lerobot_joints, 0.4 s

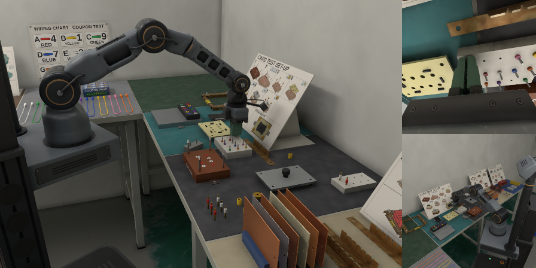R joints 26 57 69 0 54 0, 575 -252 47, 0 1 -100, -45 -89 0, 2. Torso joints 523. Base. Camera -334 -1030 557, 63 67 -40, 73 -69 -1
{"j1.pos": 26.2, "j2.pos": 57.2, "j3.pos": 69.3, "j4.pos": 0.3, "j5.pos": 53.7, "j6.pos": 0.2, "grip.pos": 2, "t1.pos": 523.1, "forward.pos": 0.0, "left.pos": 0.0, "turn_left.pos": 0.0}

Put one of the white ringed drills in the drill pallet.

{"j1.pos": 22.9, "j2.pos": 49.9, "j3.pos": 72.8, "j4.pos": 0.3, "j5.pos": 57.5, "j6.pos": 3.4, "grip.pos": 0, "t1.pos": 523.0, "forward.pos": 0.1, "left.pos": 0.0, "turn_left.pos": 0.0}
